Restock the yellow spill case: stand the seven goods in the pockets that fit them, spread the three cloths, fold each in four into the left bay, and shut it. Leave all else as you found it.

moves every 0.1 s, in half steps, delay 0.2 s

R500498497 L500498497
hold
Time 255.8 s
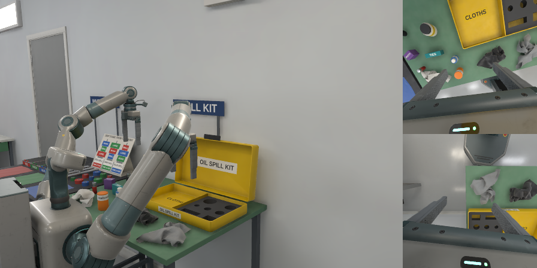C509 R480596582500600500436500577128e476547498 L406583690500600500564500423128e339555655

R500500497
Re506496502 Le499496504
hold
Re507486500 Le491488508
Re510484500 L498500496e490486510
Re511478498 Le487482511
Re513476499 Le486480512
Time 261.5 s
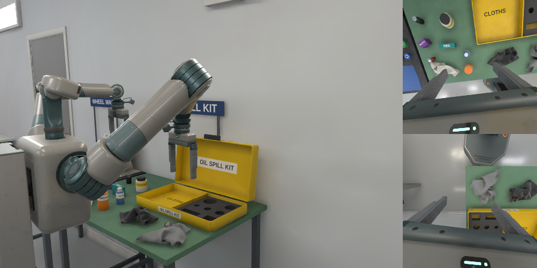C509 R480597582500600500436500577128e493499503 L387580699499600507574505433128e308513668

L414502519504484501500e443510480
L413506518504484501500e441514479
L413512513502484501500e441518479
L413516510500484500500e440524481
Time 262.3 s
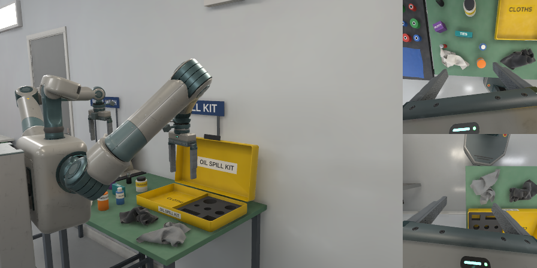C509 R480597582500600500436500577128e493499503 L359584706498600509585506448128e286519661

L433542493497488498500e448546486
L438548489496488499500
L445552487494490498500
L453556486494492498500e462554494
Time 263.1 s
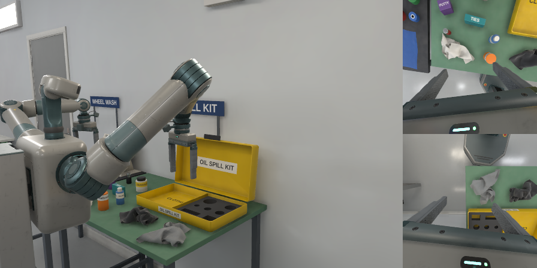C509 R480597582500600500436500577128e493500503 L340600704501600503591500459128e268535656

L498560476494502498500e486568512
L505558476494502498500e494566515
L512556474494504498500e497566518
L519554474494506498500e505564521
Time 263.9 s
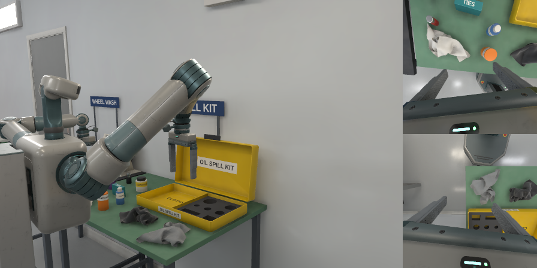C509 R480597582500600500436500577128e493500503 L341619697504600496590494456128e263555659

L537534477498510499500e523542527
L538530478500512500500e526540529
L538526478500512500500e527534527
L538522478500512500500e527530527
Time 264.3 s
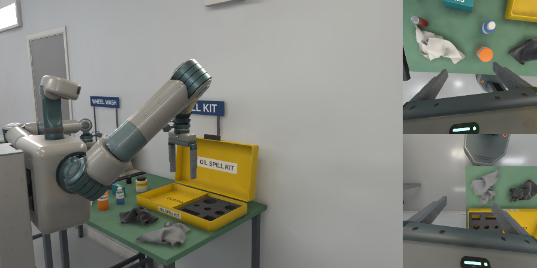C509 R480596582500600500436500577128e493500503 L346626694504600494587493451128e265563662

L537518480502512501500e528524526
L535514483502512501500e528522526
L532512484503512502500
L531510485503510502500
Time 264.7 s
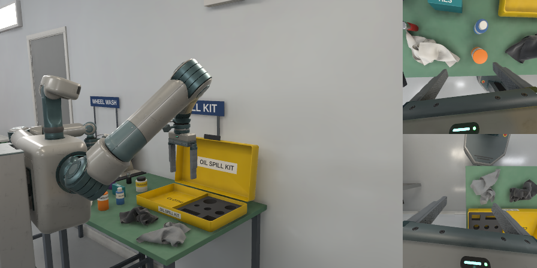C509 R480597582500600500436500577128e493500503 L352630691504600494583494445128e269568666

L529508487503510502500
L528506486504510501500
L526502489504510501500e523506517
L523502489504508501500e521504515
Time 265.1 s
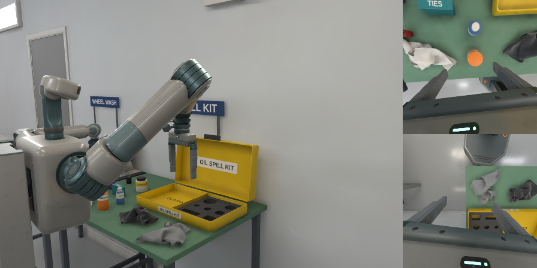C509 R480596582500600500436500577128e493500503 L358632689502600496580496440128e274571670

Re501498506 L519500491503508502500e521498515
L517500490503506502500
L516498492503506502500
L515496493503506502500
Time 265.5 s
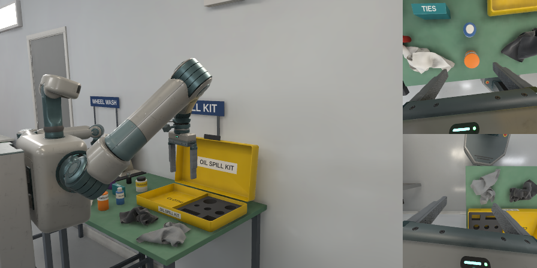C509 R480597582500600500436500577128e493499503 L361633688501600498577498436128e277572672

L509498494
L506498495502504501500
hold
L502496497
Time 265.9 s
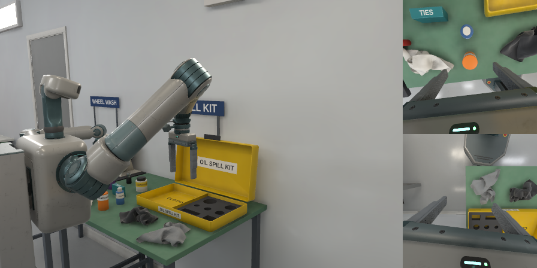C509 R480597582500600500436500577128e493499503 L363633687500600499575500434128e280572674

hold
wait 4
L499496494
hold
hold
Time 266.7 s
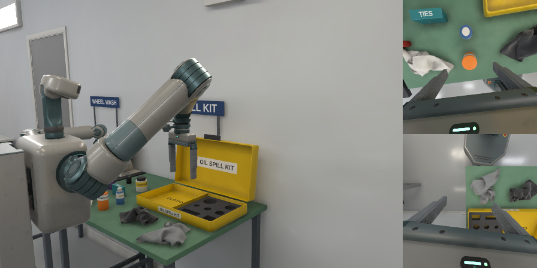C509 R480596582500600500436500577128e493499503 L364633687500600500574500433128e280572674

hold
L500504497501500498497
L500514497501500498489
L500532497
L500550497500500500489
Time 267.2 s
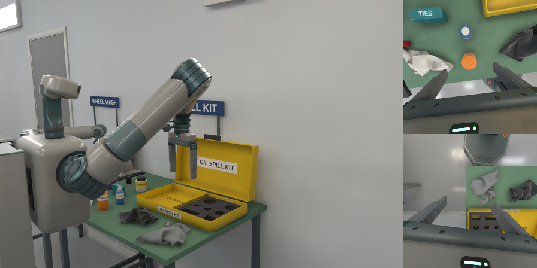C509 R480597582500600500436500577128e493499503 L364633687500600500574500433125e280572674

L500566497
L500574500500500500490
L500578500
L498580499501500498492
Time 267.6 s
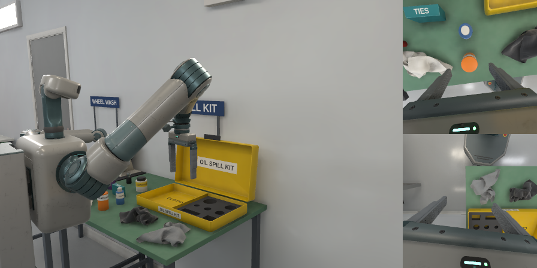C509 R480596582500600500436500577128e493499503 L364640687500600500575500433106e280573674

L500576497
L500568497503500500497
L500552497
L500536497
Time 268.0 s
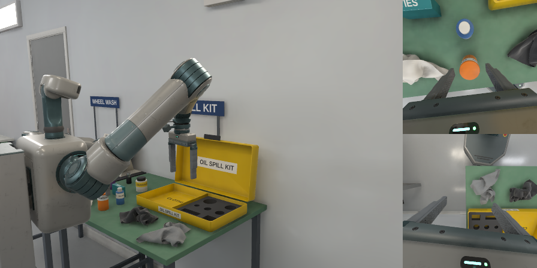C509 R480597582500600500436500577128e493499503 L364654687500600500575500433088e280575674

L498520499
hold
L500500497
hold
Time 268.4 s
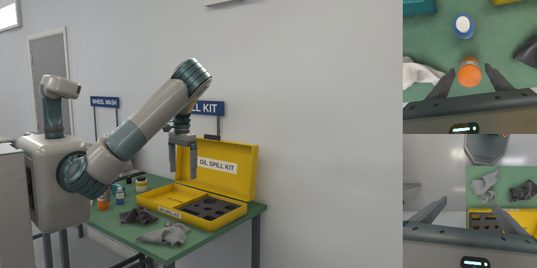C509 R480597582500600500436500577128e493499503 L364661687500600500574500433085e281576674

hold
L500496497500500500495
hold
L500498497500500500495
hold
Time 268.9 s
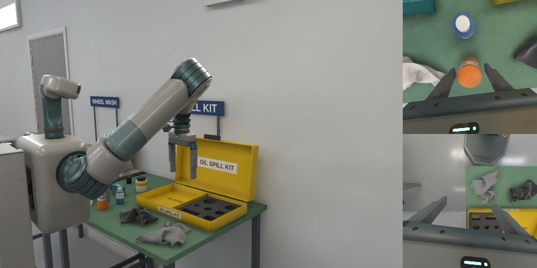C509 R480596582500600500436500577128e493499503 L364662687500600500574500433080e281576674

L500498497500500500495
hold
L500496497500500500495
hold
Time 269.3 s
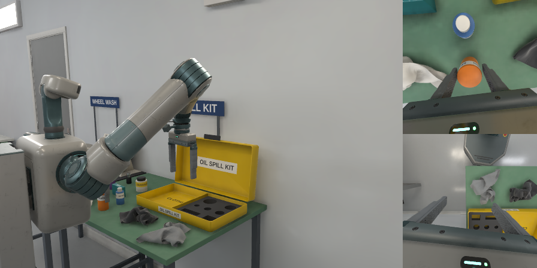C509 R480596582500600500436500577128e493499503 L364662687500600500574500433070e281576674

L500498497500500500495
hold
L500498497500500500495
hold
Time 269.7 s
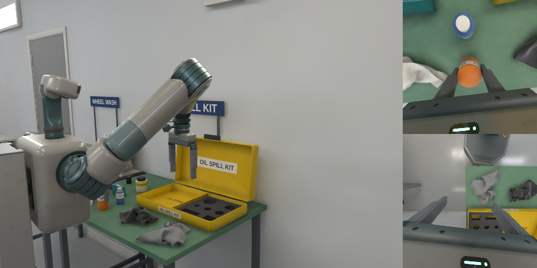C509 R480597582500600500436500577128e493499503 L364661687500600500574500433060e281576674

L501498498500500500495
hold
hold
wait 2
L500490497
